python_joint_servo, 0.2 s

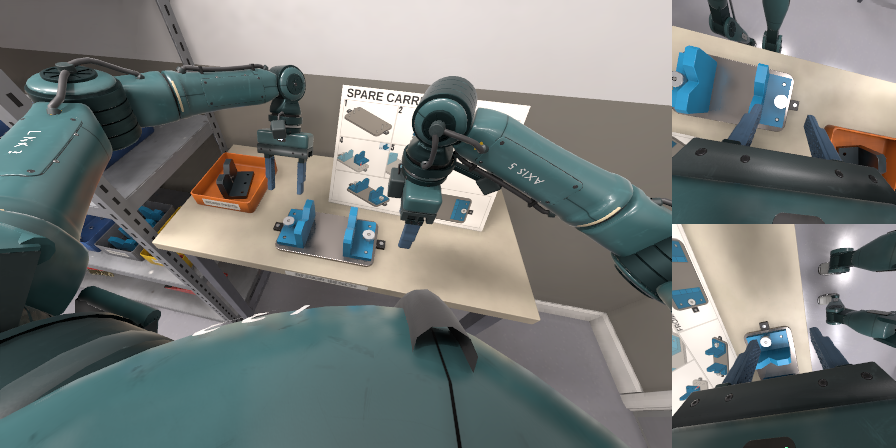R joints 73 15 -70 102 -104 109 164, 405 -14 170, 1 -1 -100, -99 -12 -1, 70. L joints 89 40 -99 73 108 -101 38, 471 263 129, -43 -4 -90, -9 100 0, 60. Torso joints 446. Base. Head 18 51. Camera 101 23 517, 60 19 -78, 30 -95 0
right.servo_j([1.273, 0.268, -1.215, 1.781, -1.817, 1.895, 2.870])
right.gripper.move(0.070)
left.servo_j([1.560, 0.700, -1.733, 1.271, 1.887, -1.761, 0.662])
left.gripper.move(0.060)
torso.move(0.446)
base.move(0.000, 0.000, 0.000)
head.move(0.307, 0.894)

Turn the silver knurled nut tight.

right.servo_j([1.307, 0.300, -1.234, 1.814, -1.763, 1.884, 2.861])
